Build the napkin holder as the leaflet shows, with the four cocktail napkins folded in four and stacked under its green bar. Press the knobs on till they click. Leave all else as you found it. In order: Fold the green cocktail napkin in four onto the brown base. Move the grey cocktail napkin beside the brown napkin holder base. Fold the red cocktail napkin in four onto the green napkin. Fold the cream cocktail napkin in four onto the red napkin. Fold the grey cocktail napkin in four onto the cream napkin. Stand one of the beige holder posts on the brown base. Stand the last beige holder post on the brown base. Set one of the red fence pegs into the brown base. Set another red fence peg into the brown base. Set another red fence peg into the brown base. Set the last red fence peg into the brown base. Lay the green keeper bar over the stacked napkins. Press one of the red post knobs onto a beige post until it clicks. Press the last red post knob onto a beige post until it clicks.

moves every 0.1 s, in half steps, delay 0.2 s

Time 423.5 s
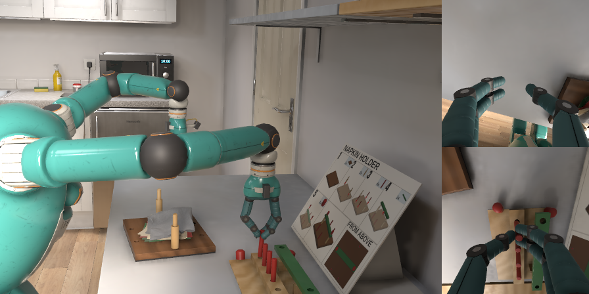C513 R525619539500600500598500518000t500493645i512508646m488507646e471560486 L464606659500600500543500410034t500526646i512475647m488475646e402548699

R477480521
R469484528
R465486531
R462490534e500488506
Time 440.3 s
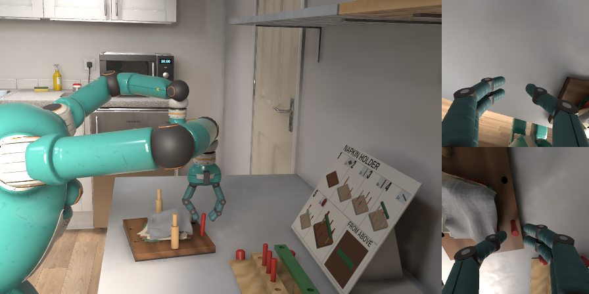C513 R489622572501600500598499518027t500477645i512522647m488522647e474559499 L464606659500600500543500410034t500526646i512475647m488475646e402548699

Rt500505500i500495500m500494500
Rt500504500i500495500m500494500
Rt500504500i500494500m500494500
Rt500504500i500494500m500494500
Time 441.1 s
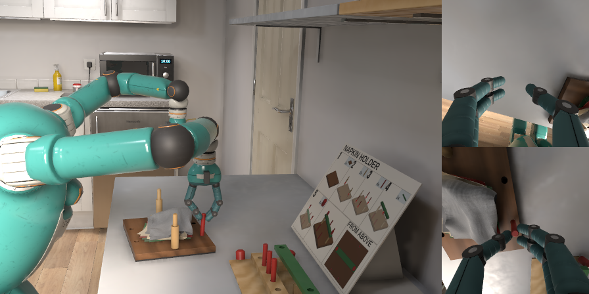C513 R489622572501600500598499518005t500487646i512511648m488508647e474559499 L464606659500600500543500410034t500526646i512475647m488475646e402548699

Rt500520488i500481490m500486492
Rt500513493i500485493m500493496
Rt500511495i500485494m500498499
hold
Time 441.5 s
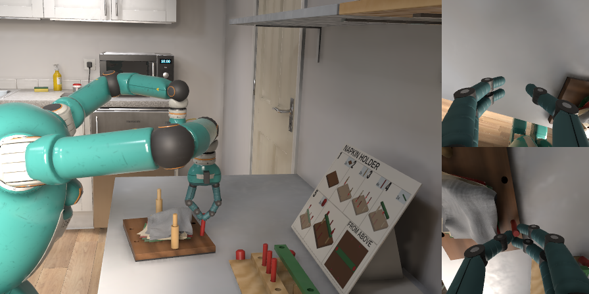C513 R489622572501600500598499518000t500491644i512511647m488499643e474559499 L464606659500600500543500410034t500526646i512475647m488475646e402548699

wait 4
R500498500
hold
hold
R496498499t500512494i500484493m500497499
R494498500t500513494i500483493m500496499
R493498498i500483492
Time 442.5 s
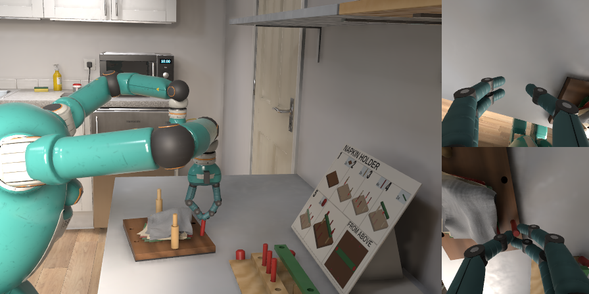C513 R489622572501600500598499518000t500490644i512511647m488499642e474559499 L464606659500600500543500410034t500526646i512475647m488475646e402548699

R493500498t500514493i500482492m500496498
Rt500515493i500481492m500495498
R498502499i500481491m500495497
R498504499t500516492i500480491m500494497
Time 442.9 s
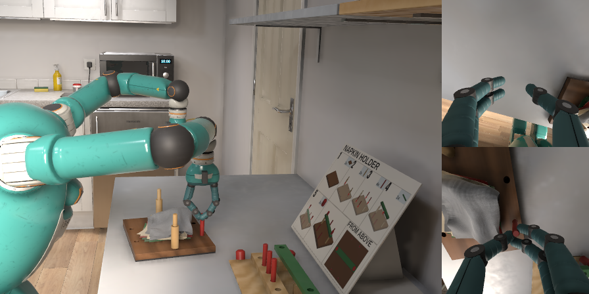C513 R488622572501600500598499518000t500490645i512511647m488498643e474559498 L464606659500600500543500410034t500526646i512475647m488475646e402548699

R498506499
R500508500t500519490i500477489m500492496
R500510500499500502500t500522488i500475488m500490495e501500502
R499510498t500524486i500473486m500488493e500500500
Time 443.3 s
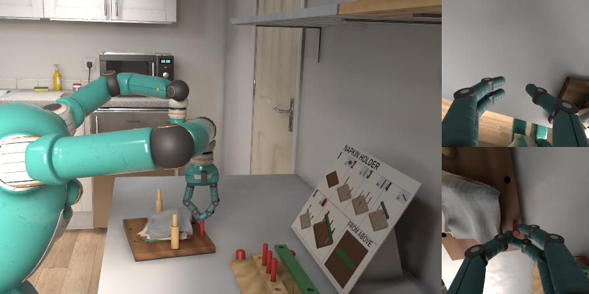C513 R488622572501600501598499518000t500491644i512511647m488497643e474559498 L464606659500600500543500410034t500526646i512475647m488475646e402548699

R499512498t500526484i500471485m500487492e501502502
hold
Rt500525485
hold
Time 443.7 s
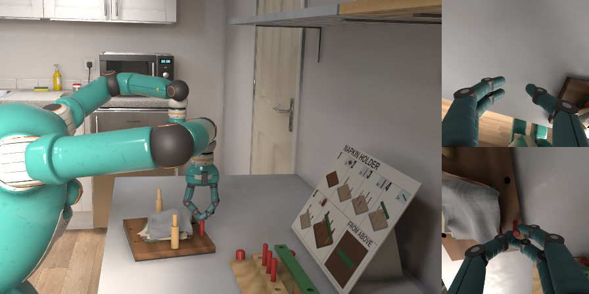C513 R488623572500600501598499518000t500492644i512511647m488496642e474558498 L463606659500600500543500410034t500526646i512475647m488475646e402548699

hold
R496510495t500529481i500467481m500485490
R496510493t500531479i500466480m500484489
R498512492i500465479m500484489
R498514494
R499514496
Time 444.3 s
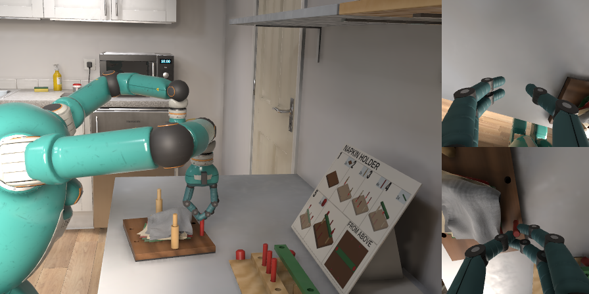C513 R487623572501600501598499518000t500492644i512511647m488495641e474558497 L463606659500600500543500410034t500526646i512475647m488475646e402548699

R499516496
hold
R497518497
R497518497
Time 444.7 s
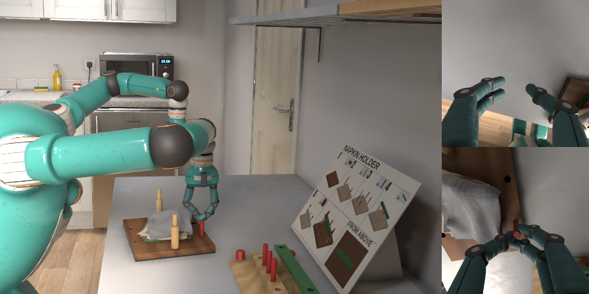C513 R487623572501600501598499518000t500493643i512511647m488495641e474559497 L463606659500600500543500410034t500526646i512475647m488475646e402548699

R499520496
hold
hold
hold
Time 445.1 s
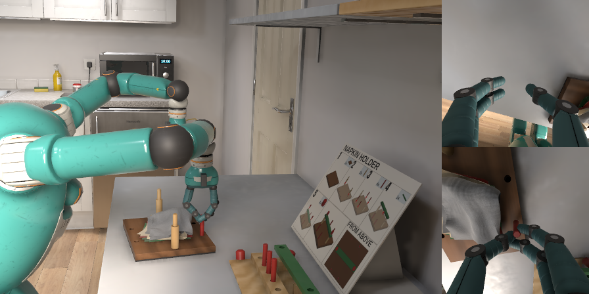C513 R487624572501600501598499518000t500493643i512511647m488495641e474559497 L463606659500600500543500410034t500526646i512475647m488475646e402548699

R497516497t500529480i500464478
R497518497
R497520497
hold
R499520496
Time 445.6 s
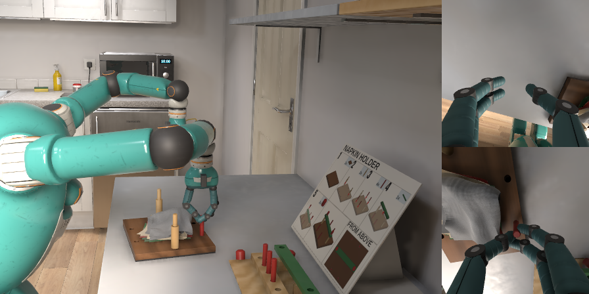C513 R487624572501600501598499518000t500493643i512511647m488495641e474559497 L463606659500600500543500410034t500526646i512475647m488475646e402548699

R499520496
R499520496
R499522496
R499524496t500528482
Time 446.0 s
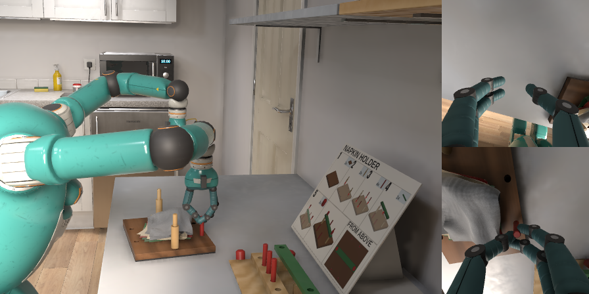C513 R487625572501600501598499518000t500493643i512511647m488495641e474560497 L463606659500600500543500410034t500526646i512475647m488475646e402548699

Rt500531478i500467481
R499524496
R499524496
hold
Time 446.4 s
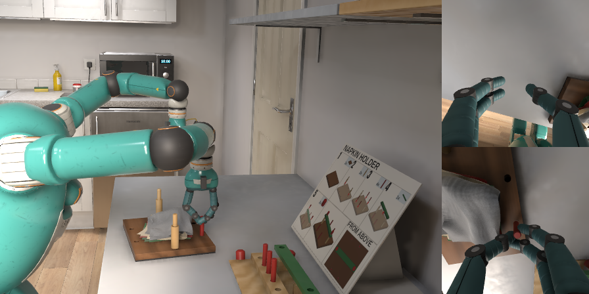C513 R487626572501600501598499518000t500493643i512512647m488495641e474560497 L463606659500600500543500410034t500526646i512475647m488475646e402548699

Rt500529480i500465481
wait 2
R499514498t500516491i500481492m500492495
R498508501t500501500i500499500m500499500
R498504501t500499500i500501500m500501500
R500500500t500498500i500502500m500502500
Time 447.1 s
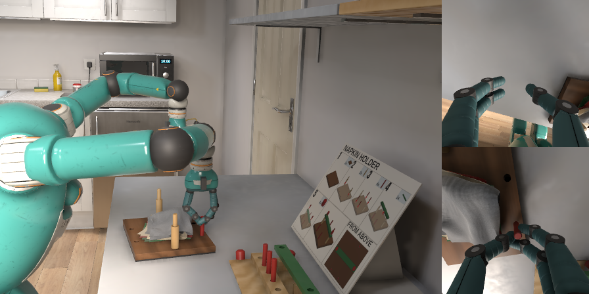C513 R487626572501600501598499518000t500494642i512512647m488495641e474560497 L463606659500600500543500410034t500526646i512475647m488475646e402548699

Rt500498499i500503499m500503499
R500496500t500492500i500506499m500514502
R502496499t500490501i500508499m500520504
R502494499t500491502i500505500m500519505
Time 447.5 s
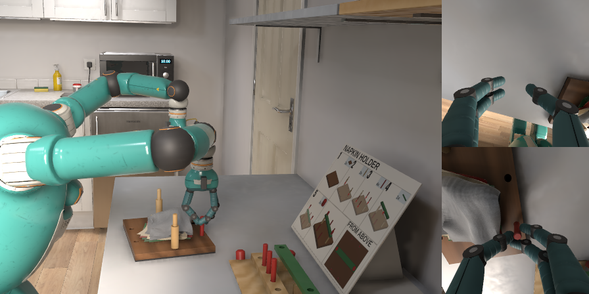C513 R487626572500600500598500518000t500490643i512515648m488497641e474560498 L464606659500600500543500410034t500526646i512475647m488475646e402548699

R504484501i500502500m500512503
R504474501t500497501m500507502
R505470503
R509470503
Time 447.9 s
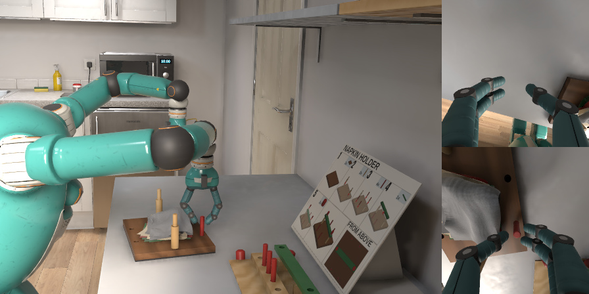C513 R488623572500600500598500518023t500480645i512522647m488518646e474559498 L464606659500600500543500410034t500526646i512475647m488475646e402548699

R517478508
R522488510
R522496510
R519502507
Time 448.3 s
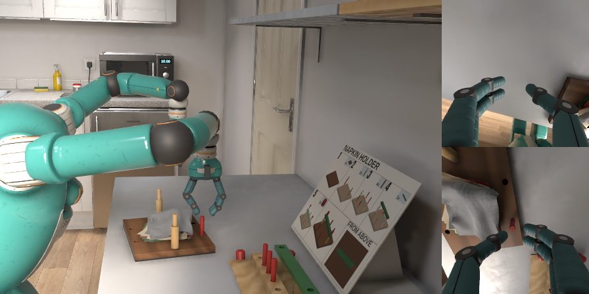C513 R490618573500600500598500518025t500479645i512522647m488520647e474557499 L464606659500600500543500410034t500526646i512475647m488475646e402548699

R511504503
hold
hold
hold
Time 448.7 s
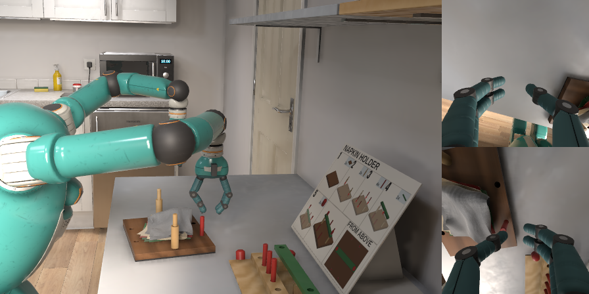C513 R494618574500600500598500518025t500479645i512522647m488520647e474558502 L464606659500600500543500410034t500526646i512475647m488475646e402548699

hold
R498504499
R497508497e501496496
R498510499
R498508501
R500508500
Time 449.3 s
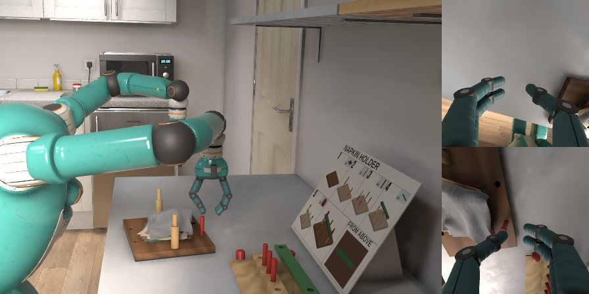C513 R493619574500600500598500518025t500479645i512522647m488520647e474557501 L464606659500600500543500410034t500526646i512475647m488475646e402548699

R500510500
R499510498
R499512498t500499501
R501514498
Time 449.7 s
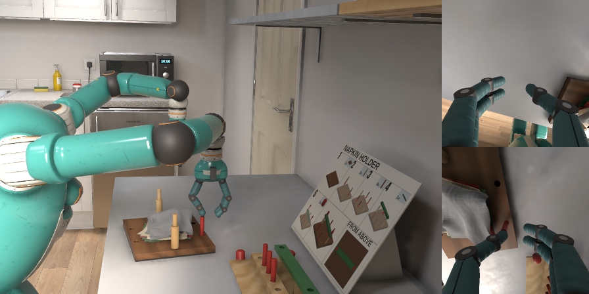C513 R493620574500600500598500518025t500479645i512522647m488520647e474558501 L463606658500600500543500410034t500526646i512475647m488475646e402548699

R501518498t500497502
R501520498
R501522498t500496502
R501526498
R501528498t500495503
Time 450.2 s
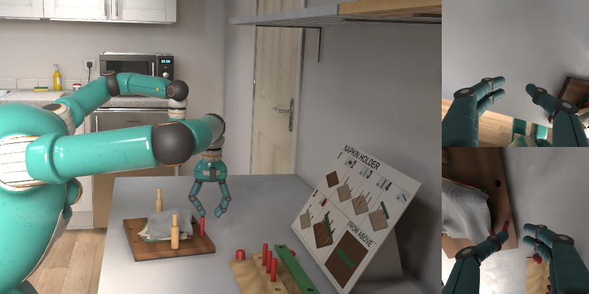C513 R493620574499600500598501518023t500480644i512522647m488520647e474558501 L463606658500600500543500410034t500526646i512475647m488475646e402548699

Rt500494503
hold
Rt500493504
Rt500492504
hold
R501520498t500491504
R502514499
R502506499t500491504
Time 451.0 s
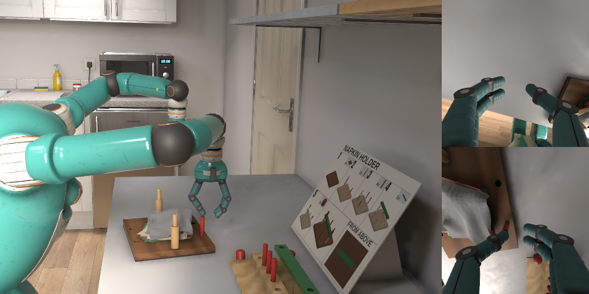C513 R493620574499600500598501518024t500480645i512522647m488520647e474558501 L463606658500600500543500410034t500526646i512475647m488475646e402548699

R500500500
R501492498t500494502
R501484496
R503476497t500503498
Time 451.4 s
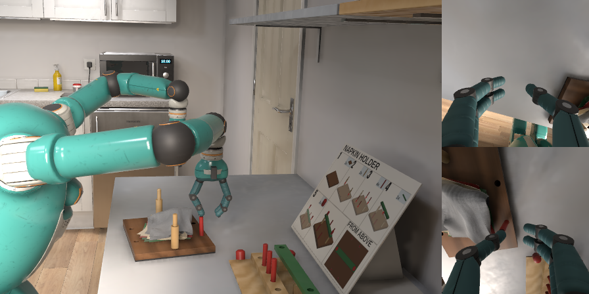C513 R493619574499600500598501518030t500473648i512522647m488520647e474558501 L464606659500600500543500410034t500526646i512475647m488475646e402548699

R508476491t500506497
R525484465
R544490439t500503499e492496459
R555494425e490498453
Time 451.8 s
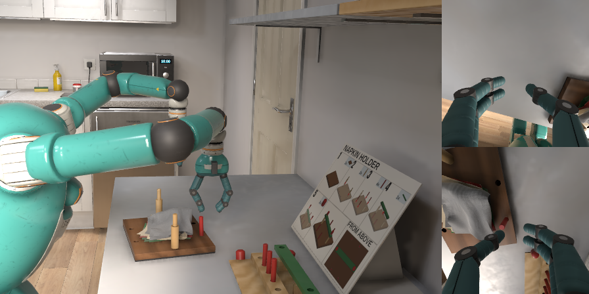C513 R494615573500600500598500518029t500475647i512522647m488520647e474556500 L463606659500600500543500410034t500526646i512475647m488475646e402548699

R555494425e488500453
R555494425e487500456
R554494423e489500464
R554492423
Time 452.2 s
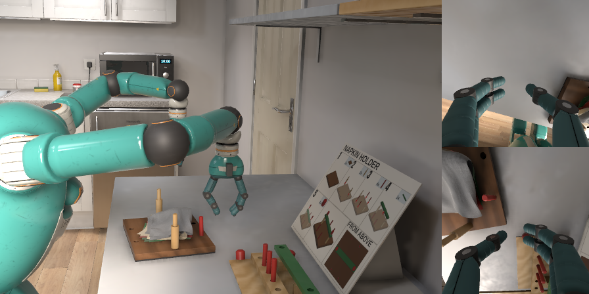C513 R506613556500600501598500518026t500478646i512522647m488520647e471556488 L464606658500600500543500410034t500526646i512475647m488475646e402548699

R554494423
R555494425
R552494430
R539502449
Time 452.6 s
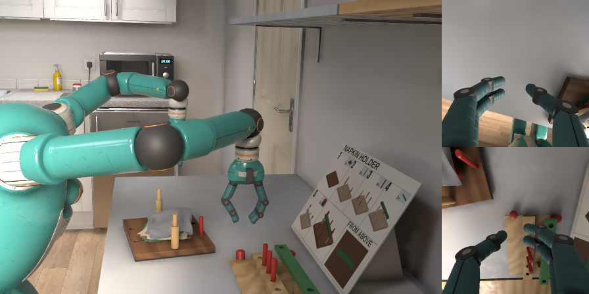C513 R518612540500600501598500518026t500478646i512522647m488520647e469556482 L464606658500600500543500410034t500526646i512475647m488475646e402548699

R526510469
R519516480
R516516483
R509510489
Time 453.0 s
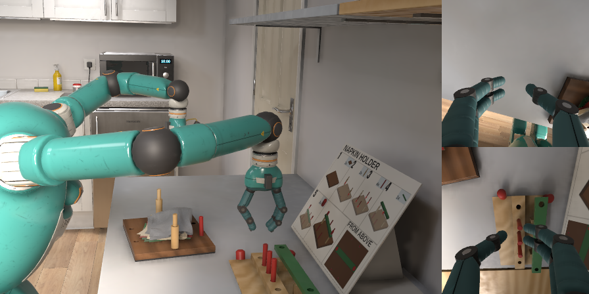C513 R526612530500600501598500518026t500478646i512522647m488520647e468558481 L464606659500600500543500410034t500526646i512475647m488475646e402548699

hold
R500500500
hold
R500502500
R500518500
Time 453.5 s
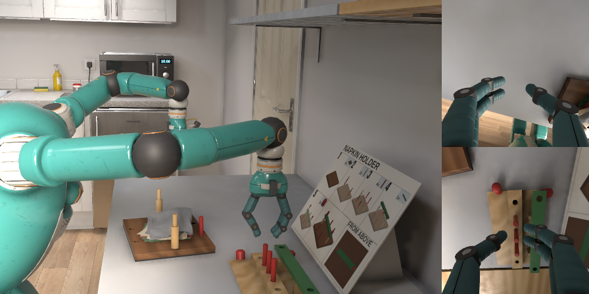C513 R527614528500600501598500518026t500478646i512522647m488520647e468559481 L464606659500600500543500410034t500526646i512475647m488475646e402548699

R500536500
R501538502e502510499
R501528502
R500520500
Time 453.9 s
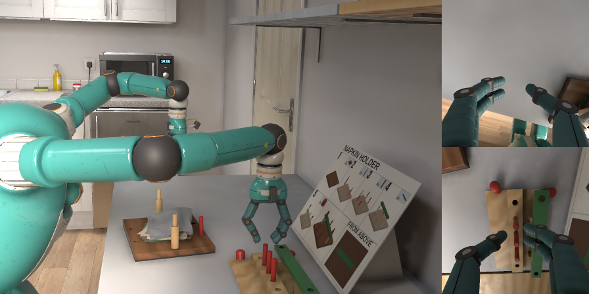C513 R527619528500600500598500518026t500478646i512522647m488520647e469561480 L464606659500600500543500410034t500526646i512475647m488475646e402548699

R501518498
R502514499
hold
hold
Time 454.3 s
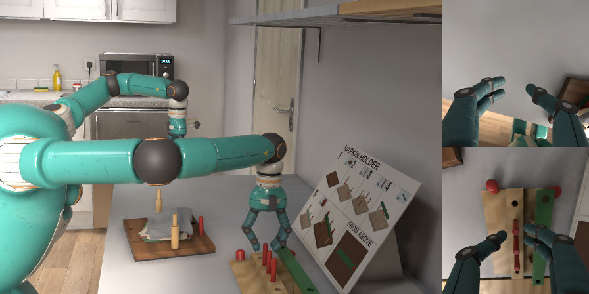C513 R527624528500600500598500518026t500478646i512522647m488520647e469562480 L464606659500600500543500410034t500526646i512475647m488475646e402548699

hold
Rt500506500i500494500m500495500
hold
Rt500506500i500494500m500494500
Rt500506500i500494500m500494500
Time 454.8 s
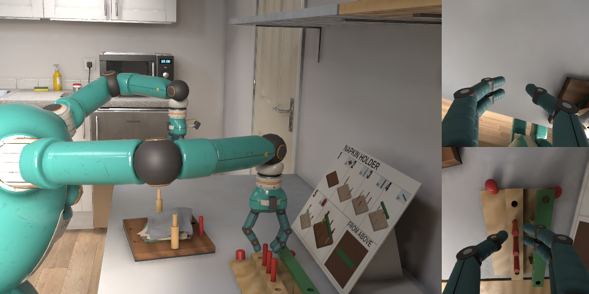C513 R527624528500600501598500518019t500482646i512518647m488517647e469563481 L464606659500600500543500410034t500526646i512475647m488475646e402548699

Rt500506500i500494500m500494500
Rt500506500i500494500m500494500
Rt500506500i500494500m500494500
Rt500500499i500499499m500494499
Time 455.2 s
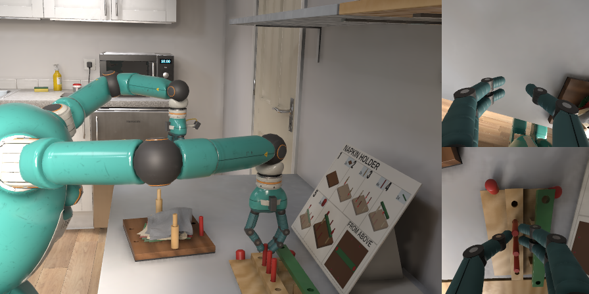C513 R527624528500600501598500518007t500488646i512512647m488511647e469563481 L464606659500600500543500410034t500526646i512475647m488475646e402548699

Rt500507497i500493497m500496498
Rt500518491i500484493m500489494
Rt500528484i500476489m500482490
Rt500529482i500473486m500482490
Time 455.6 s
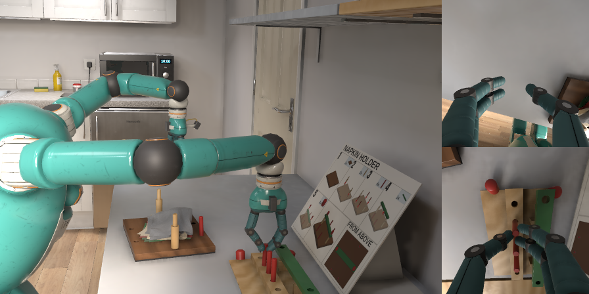C513 R527624528500600501598500518001t500490646i512512647m488505646e469562481 L464606659500600500543500410034t500526646i512475647m488475646e402548699

Rt500527483i500471485
Ri500470484
hold
hold
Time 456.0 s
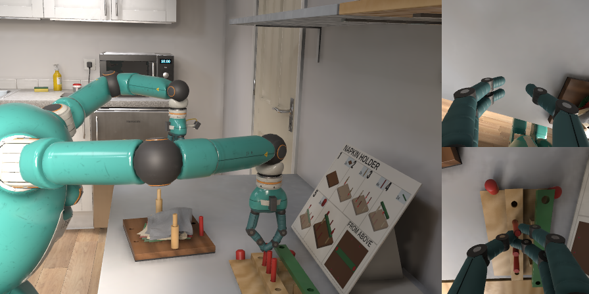C513 R528624528500600501598500518000t500493644i512513648m488497642e469563481 L464606659500600500543500410034t500526646i512475647m488475646e402548699

R498494499
R498488499
R498484499
R500482500
R500480500
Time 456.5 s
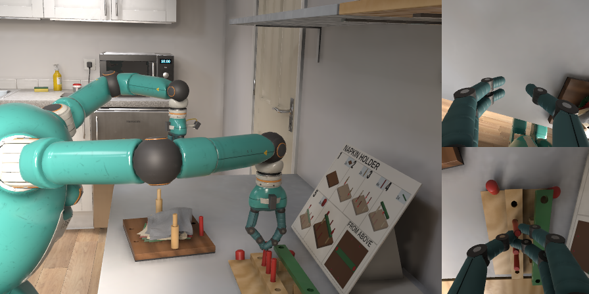C513 R527622528500600501598500518000t500493644i512512648m488497642e469562480 L464606659500600500543500410034t500526646i512475647m488475646e402548699

R500478500
R499474502
R495472510t500525484
R479474535
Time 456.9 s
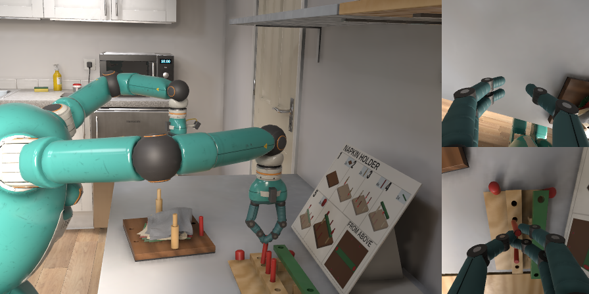C513 R527617528500600501598500518000t500494644i512513648m488497642e469560480 L464606659500600500543500410034t500526646i512475647m488475646e402548699

R464480563e503484518
R454484578e509482529
R454486583
R452490585
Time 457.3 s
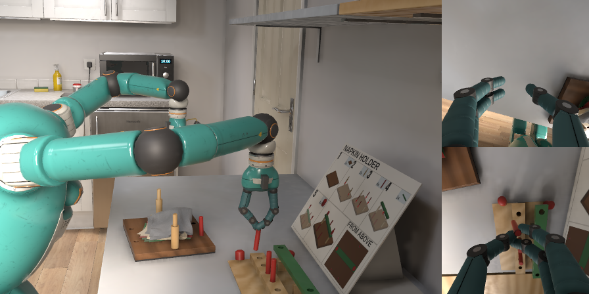C513 R520612539500600500598500518000t500494644i512513648m488497642e469557484 L464606659500600500543500410034t500526646i512475647m488475646e402548699

R451494589t500525485i500469483
R450496592
R451498594e511492557
R451500594e508488562
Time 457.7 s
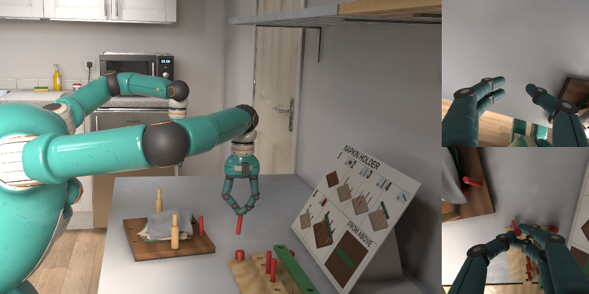C513 R510611558500600500598500518000t500494644i512512648m488497642e472556494 L464606659500600500543500410034t500526646i512475647m488475646e402548699

R452500591
R451502588
R451500581
R451506567
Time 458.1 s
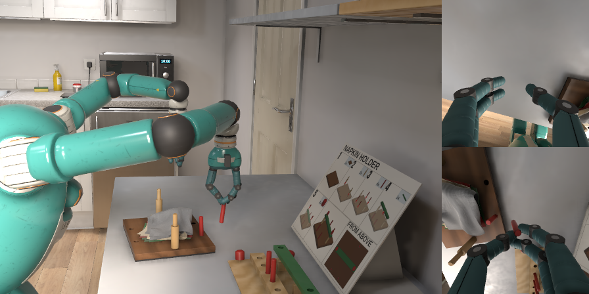C513 R501611576500600500598500518000t500494644i512512648m488497642e474554504 L464606659500600500543500410034t500526646i512475647m488475646e402549699

R451508552
R453510539
R459510529
R466512518e499498511
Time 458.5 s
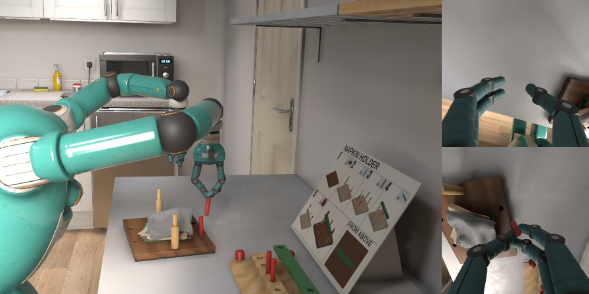C513 R489612590500600500598500518000t500494644i512512648m488497642e474555517 L464606659500600500543500410034t500526646i512475647m488475646e402549699

R472512510e499498504
R478514504
R484516501t500524486i500468482
R492506500
